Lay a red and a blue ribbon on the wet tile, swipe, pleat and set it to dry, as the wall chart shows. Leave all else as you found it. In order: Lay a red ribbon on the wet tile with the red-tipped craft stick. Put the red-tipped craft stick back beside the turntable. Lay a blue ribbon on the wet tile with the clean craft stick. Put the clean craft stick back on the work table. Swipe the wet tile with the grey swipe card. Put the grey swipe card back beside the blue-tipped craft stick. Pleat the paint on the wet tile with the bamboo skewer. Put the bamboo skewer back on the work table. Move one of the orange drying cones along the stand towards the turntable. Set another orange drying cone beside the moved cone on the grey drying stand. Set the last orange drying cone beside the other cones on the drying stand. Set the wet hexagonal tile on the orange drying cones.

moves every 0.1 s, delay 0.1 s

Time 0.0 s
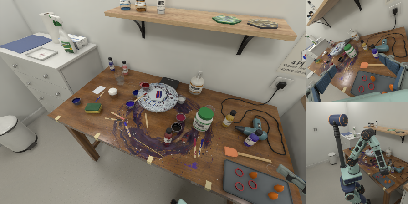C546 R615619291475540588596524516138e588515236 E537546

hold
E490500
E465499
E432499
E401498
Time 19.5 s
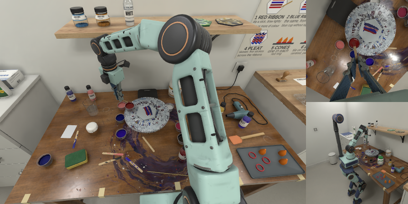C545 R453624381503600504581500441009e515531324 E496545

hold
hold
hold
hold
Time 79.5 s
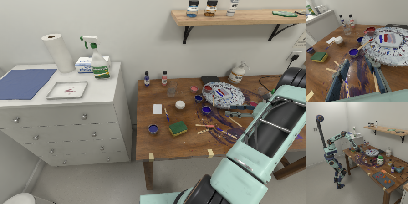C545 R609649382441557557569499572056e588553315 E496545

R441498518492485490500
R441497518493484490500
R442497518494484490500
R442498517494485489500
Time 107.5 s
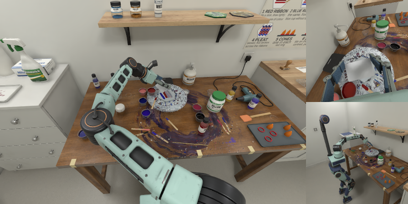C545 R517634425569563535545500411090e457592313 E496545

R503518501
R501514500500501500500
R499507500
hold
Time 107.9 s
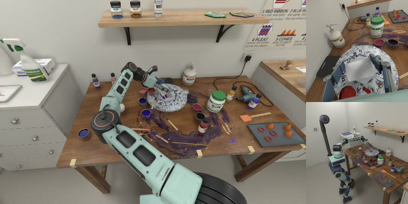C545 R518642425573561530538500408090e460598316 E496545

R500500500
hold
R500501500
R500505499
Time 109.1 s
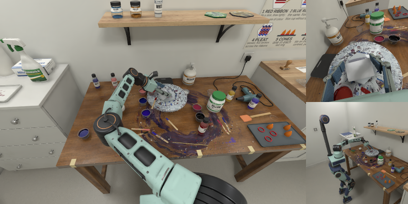C545 R520650425573562530538500407090e461602317 E496545

R503505501
R502505501
R502503501
hold
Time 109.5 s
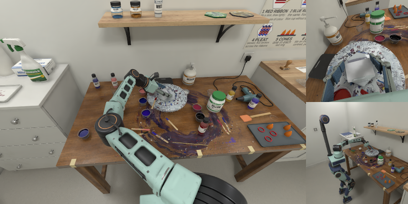C545 R521652425573562530538500407090e462603317 E496545

R502499501
R504498501
R506498502
R509499504
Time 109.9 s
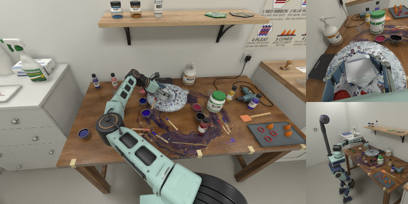C545 R522652426573562530538500407090e462603318 E496545

R511500505
R512500505
R512500505
R512500505
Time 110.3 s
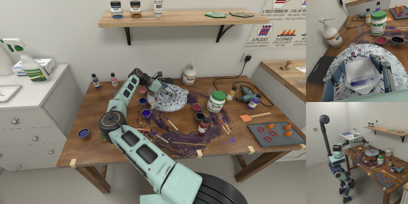C545 R527652428573562530538500407090e464603320 E496545

R511500504
R511500504
R512500505
R512500505
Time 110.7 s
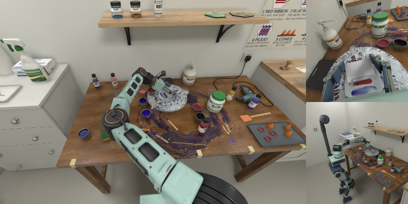C545 R532651430573562530538500407090e466603322 E496545

R512500505
R511500505
R511500505
R512500505
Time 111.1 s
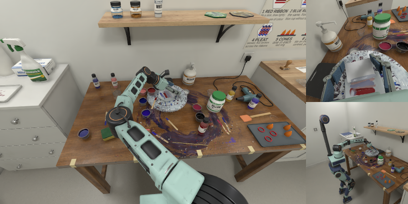C545 R537652432573562530537500407090e469602325 E496545

R512499504
R510496504
R509492503
R507485502
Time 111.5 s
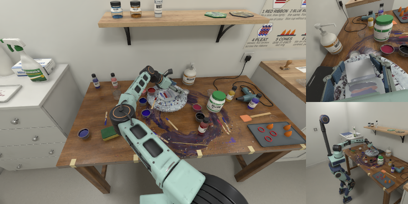C545 R542651434573562530538500407090e472602327 E496545

R504480502
R502482501
R502488501
R501493501
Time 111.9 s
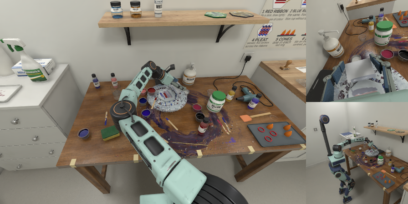C545 R544644435573562530538500407090e472598328 E496545

hold
hold
hold
R497496499
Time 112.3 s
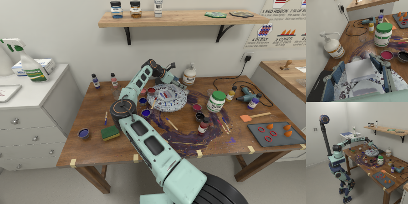C545 R544642435573562530538500407090e473597329 E496545

R492491497500499500500
R483486494500497500500
R475484491499495500500
R463484487499493500500
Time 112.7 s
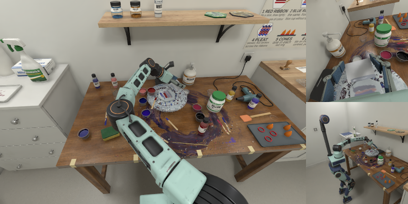C545 R541639433572562531540500408090e469595326 E496545

R454487483499491501500
R446490481499489502500
R443493481499489502500e473486462
R442496481498488501500e476485460
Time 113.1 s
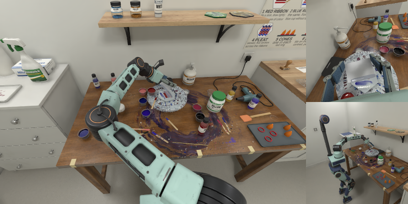C545 R521633427566563540552500415090e457589312 E496545

R443497480498488501500e480487464
R448497482498490502500e484492466
R456497485499492502500e489492474
R469498490499494501500e493494481
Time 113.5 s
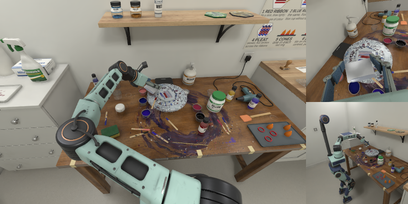C545 R497631418556566550567500425090e448584296 E496545

R481499493499496501500
R491499497499498500500
hold
hold
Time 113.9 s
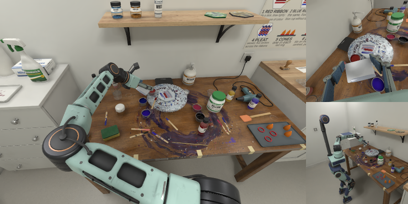C545 R487631415552567553572500430090e445583290 E496545

hold
R506502502501502500500
R514504504501506499500
R525506507502511497500
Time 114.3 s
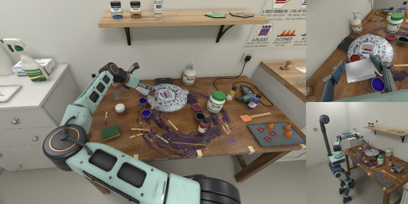C545 R488631415553566553571500429090e446583291 E496545

R534508510503514496500
R540511512504516495500
R543511513504518495500
R539513512503515496500
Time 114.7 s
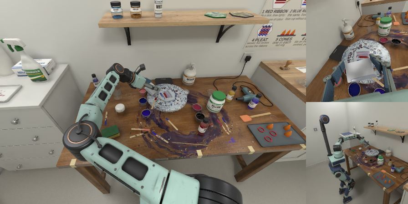C545 R502634419567561543555499416090e450593302 E496545

R534514510503511496500
R525515508502506498500
R519515506501503499500
R512511504
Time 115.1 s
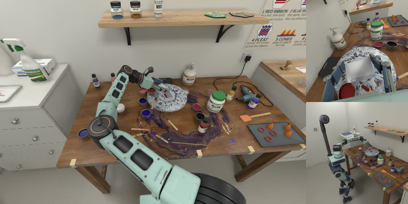C545 R517640424577556532539500408090e458601313 E496545

R506507503
R502503502
hold
hold
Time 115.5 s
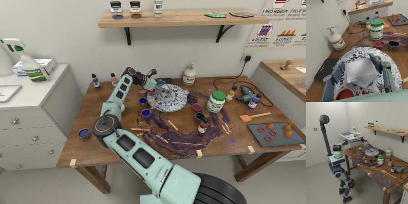C545 R520644425577555532538500407090e460603315 E496545

hold
R499505499
R498510498
R499513499499501500500
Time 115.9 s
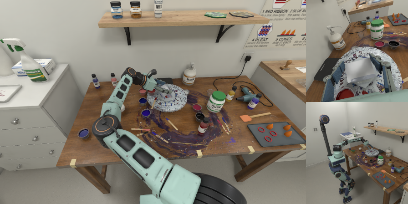C545 R520644425577555532538501407090e460604315 E496545

R500513500
R501510500
R501508500
R502506501
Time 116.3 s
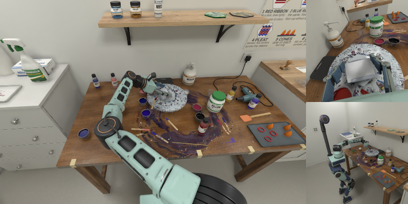C545 R520650425577555531537500407090e461606316 E496545

R503506502
R502504501
R501503500
R502501500
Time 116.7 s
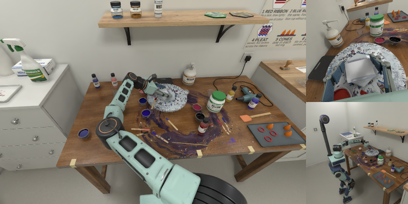C545 R521652425577555531537500407090e462607316 E496545

R502500501
R505499502
R508499503
R511500504
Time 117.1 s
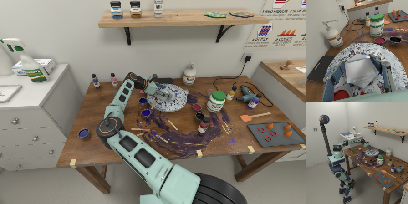C545 R522652426577555531537500407090e462608317 E496545

R511500505
R511500505
R511500505
R512500504
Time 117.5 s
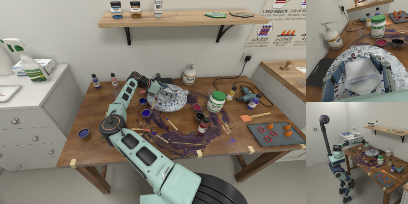C545 R527652428577555531537500407090e464607319 E496545

R512500504
R511500505
R511500505
R511500505
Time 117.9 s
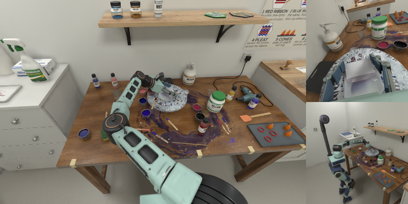C545 R532652430577555531537500407090e466607321 E496545

R511500504
R511501504
R512501505
R512500505
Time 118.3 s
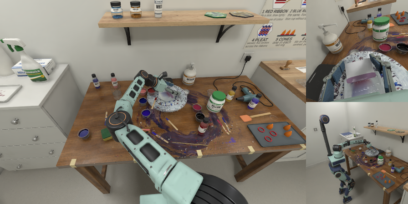C545 R537652432577555531537500407090e469607324 E496545

R511499505
R510495504
R508491503
R506484502
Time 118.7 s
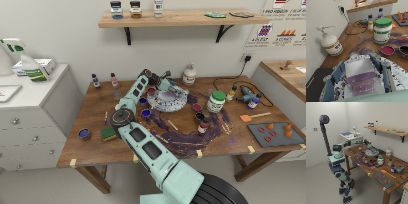C545 R542652434577555531537500407090e471607326 E496545

R504480501
R503482501
R502487501
hold
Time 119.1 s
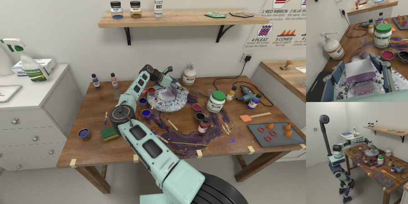C545 R544644434577556531537500407090e471602327 E496545

R500498500
R500500500
hold
R500499500
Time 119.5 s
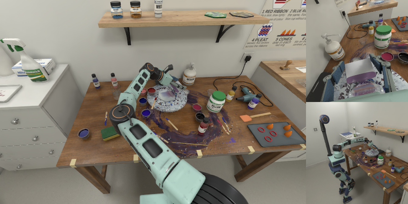C545 R544643434577556531537500407090e471602327 E496545

R500494500
R500488500
R500477500
R500467500
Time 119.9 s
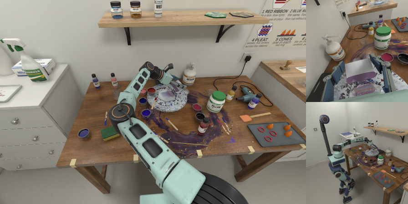C545 R544640434577555531537500407090e471600327 E496545

R500457499
R500450499
R500446500
R500449500
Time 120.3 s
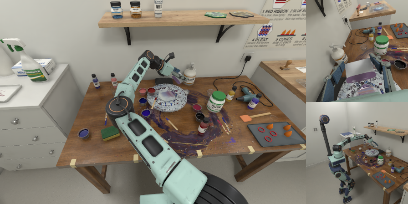C545 R544622434577556531537500407090e471590327 E496545

R501454500
R501463500
R500474500
R500484500
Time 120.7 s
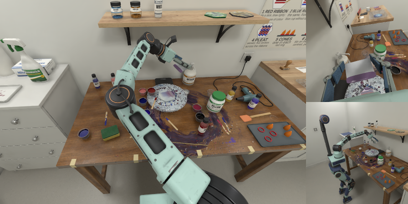C545 R544602434577556531537500407090e473580328 E496545

R500493500
R500498500
hold
hold
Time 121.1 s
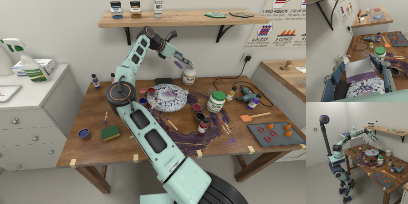C545 R544598434577556531537500407090e474577328 E496545

hold
R500505500e500503499
R500512500e500510499
R500519501e500518499
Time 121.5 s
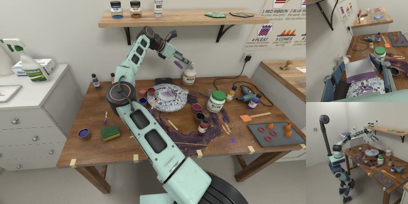C545 R544598434577556531537500407090e474577328 E496545

R500524500e499523500
R500526500e498524499
R500521500e499519499
R500519500e500518500
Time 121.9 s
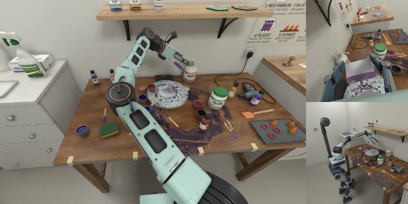C545 R544600434577556531537500407090e474578328 E496545

R500517500e500519499
R500517500e500518500
R500516500e501516500
R500515500e501516500
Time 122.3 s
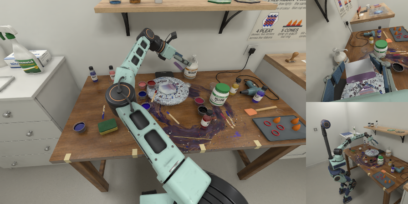C545 R544600434577556531537500407090e474578328 E496545

R500509500e501512500
R500502500e501504500
hold
hold
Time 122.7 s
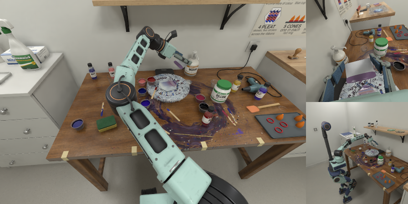C545 R544598434577556531537500407090e474577328 E496545

hold
R494501499500497500500
R487502498500493500500
R475502495500488500500
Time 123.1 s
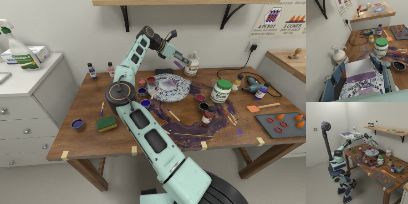C545 R543598434577556532539500408090e473577327 E496545

R466503493500484501500
R455504490499478501500
R447505489498474501500
R442505488499472501500
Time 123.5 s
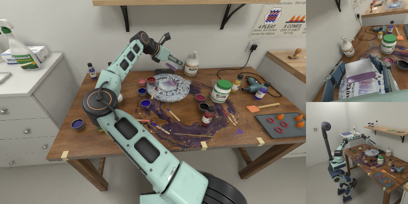C545 R529599431565557550561500421090e460572313 E496545

R442506488498472501500e490455451
R443506488498472501500e504446458
R443506488498471501500e517442466
R443507488497471501500e531438476
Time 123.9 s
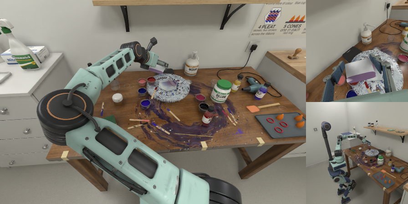C545 R503602426538559572589499454090e455554291 E496545

R443508488497471501500e545436488
R443508488497471501500e558440501
R443507488497471500500
R444505489497472500500
